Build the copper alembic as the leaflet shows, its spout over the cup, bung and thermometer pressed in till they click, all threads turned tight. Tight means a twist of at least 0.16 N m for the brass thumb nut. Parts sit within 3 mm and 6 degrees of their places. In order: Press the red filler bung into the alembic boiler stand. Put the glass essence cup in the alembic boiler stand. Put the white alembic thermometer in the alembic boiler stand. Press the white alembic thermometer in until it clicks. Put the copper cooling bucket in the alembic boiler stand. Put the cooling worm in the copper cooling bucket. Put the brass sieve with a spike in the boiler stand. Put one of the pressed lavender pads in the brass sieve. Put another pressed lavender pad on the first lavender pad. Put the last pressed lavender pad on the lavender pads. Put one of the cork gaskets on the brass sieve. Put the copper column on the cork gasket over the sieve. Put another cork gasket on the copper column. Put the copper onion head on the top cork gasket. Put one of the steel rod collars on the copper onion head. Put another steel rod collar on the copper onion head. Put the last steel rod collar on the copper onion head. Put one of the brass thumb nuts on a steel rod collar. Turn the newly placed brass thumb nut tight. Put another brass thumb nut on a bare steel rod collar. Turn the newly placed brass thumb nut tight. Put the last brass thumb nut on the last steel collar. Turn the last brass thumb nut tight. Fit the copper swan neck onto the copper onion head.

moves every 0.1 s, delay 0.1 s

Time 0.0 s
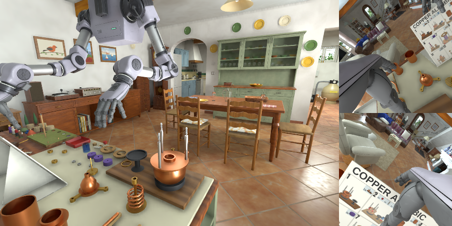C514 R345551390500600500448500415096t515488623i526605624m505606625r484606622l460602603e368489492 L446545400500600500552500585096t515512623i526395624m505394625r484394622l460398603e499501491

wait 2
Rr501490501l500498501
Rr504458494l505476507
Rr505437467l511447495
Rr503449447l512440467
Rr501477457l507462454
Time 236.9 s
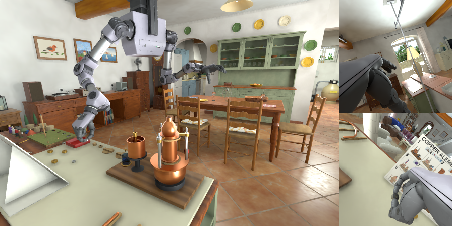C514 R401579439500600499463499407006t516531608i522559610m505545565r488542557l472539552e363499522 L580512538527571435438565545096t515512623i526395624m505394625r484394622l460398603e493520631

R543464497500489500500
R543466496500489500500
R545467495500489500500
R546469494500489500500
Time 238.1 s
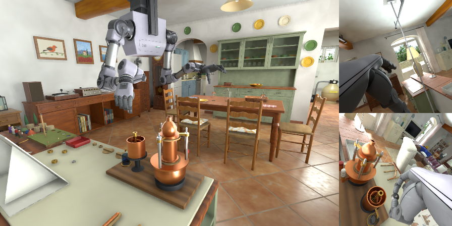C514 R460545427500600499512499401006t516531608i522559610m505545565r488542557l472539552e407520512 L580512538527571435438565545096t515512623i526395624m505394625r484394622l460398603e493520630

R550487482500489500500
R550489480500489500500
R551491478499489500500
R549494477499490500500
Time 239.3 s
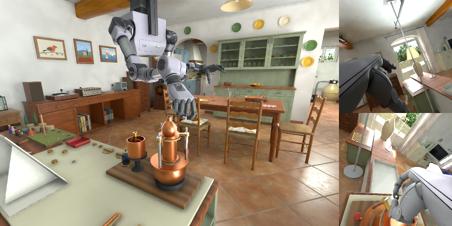C514 R516548398499600500548500412006t516531608i522559610m505545565r488542557l472539552e459501487 L580512538527571435438565545096t515512623i526395624m505394625r484394622l460398603e493520631

R498517499
hold
R499501500
hold
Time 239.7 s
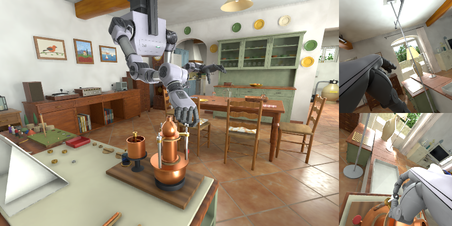C514 R516553398499600499548499412006t516531608i522559610m505545565r488542557l472539552e459501487 L580512538527571435438565545096t515512623i526395624m505394625r484394622l460398603e493520631

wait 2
R499501500
R499503500
R499504500500500499500t500503499i500496497
R499504500
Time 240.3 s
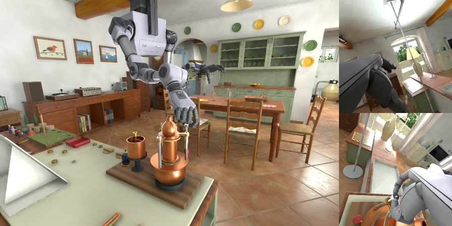C514 R515553398500600499548499412006t516531608i522559610m505545565r488542557l472539552e459502487 L580512538527571435438565545096t515512623i526395624m505394625r484394622l460398603e493520631

R499503500
R500503500
R500504499
R500504500
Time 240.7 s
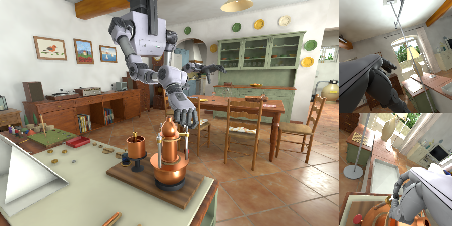C514 R515555398500600499548499412006t515531608i522559609m505545565r488542557l472539552e459502487 L580512538527571435438565545096t515512623i526395624m505394625r484394622l460398603e493520631

R500505500
R500505500
R500505500
R500505500
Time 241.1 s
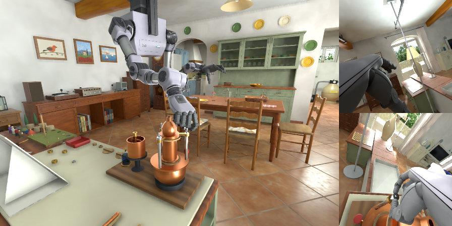C514 R515557398500600499548499412006t515531608i522559609m505545565r488542557l472539552e459502487 L580512538527571435438565545096t515512623i526395624m505394625r484394622l460398603e493520631

R500506500
R500505500
R500504500
R500505500
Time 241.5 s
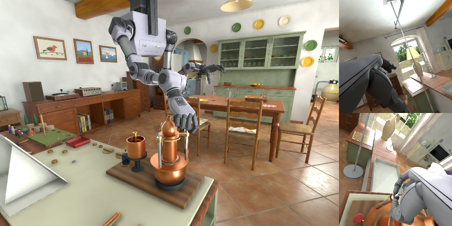C514 R515559398500600499548499412006t515531608i522559609m505545565r488542557l472539552e459501487 L580512538527571435438565545096t515512623i526395624m505394625r484394622l460398603e493520631

R500505500
hold
R500500500
hold
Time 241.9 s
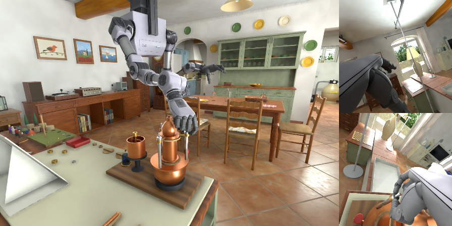C514 R515560398500600499548499412006t515531608i522558609m505545565r488542557l472539552e459501487 L580512538527571435438565545096t515512623i526395624m505394625r484394622l460398603e493520631

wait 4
Rt501503500i500497499
Rt500501500i500499500
Rt500499500i500501500
hold
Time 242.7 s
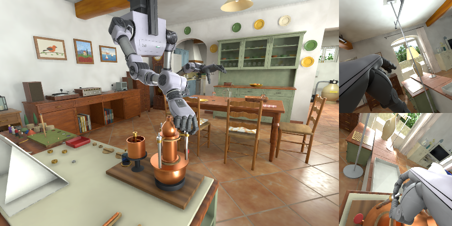C514 R515560397500600499548499412006t515530608i522559609m505545565r488542557l472539552e459501486 L580512538527571435438565545096t515512623i526395624m505394625r484394622l460398603e493520631

Rt500499500i500501500
Rt500498500i500501500
Rt500495500i500504500
hold
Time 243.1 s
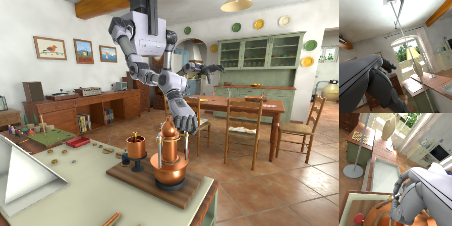C514 R515560397500600499548499412009t515528608i522560609m505545565r488542557l472539552e459501486 L580512538527571435438565545096t515512623i526395624m505394625r484394622l460398603e493520631

Rt500498500i500504500m500499502r500499502l500499502
Rt500501500i500503500m500499505r500499505l500499504
R500496500m500500506r500499506l500499505
R500486500t501501501m500500506r500499505l500499505
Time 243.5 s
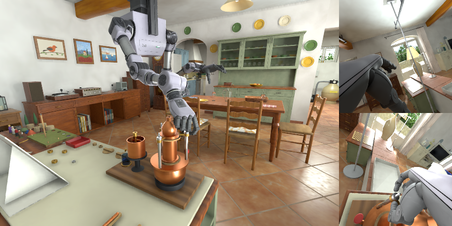C514 R515560398500600499548499412013t515526608i523565609m505544568r489541561l473538555e459501487 L580512538527571435438565545096t515512623i526395624m505394625r484394622l460398603e493520631

R498475502m500500504r500499504
R493466506500502500500i500500501m500500503
R485462512501504500500m500500502l500500501
R473468520501505501500
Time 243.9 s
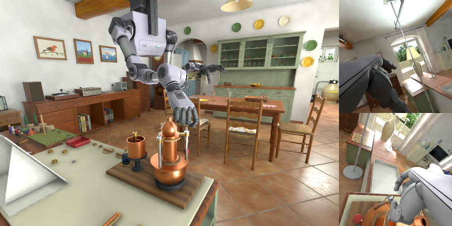C514 R513549399501600498546498411013t516526609i523566610m505544573r489540566l473537559e456505490 L580512538527571435438565545096t515512623i526395624m505394625r484394622l460398603e493520631

R462477526501506501500
R455486530500507500500
R453492529500508500500
R451498528501509500500
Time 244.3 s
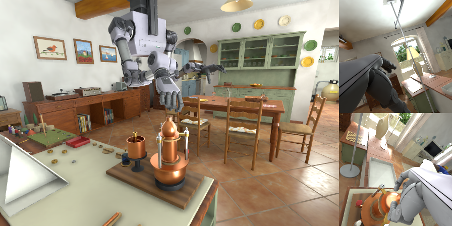C514 R498540410501600498538498408013t516526609i523566610m505544574r489540566l473537559e442515499 L580512538527571435438565545096t515512623i526395624m505394625r484394622l460398603e493520631

R450501527501509501500i500501500
R450503526501509501500
R449505525501510500500
R448508523501511500500
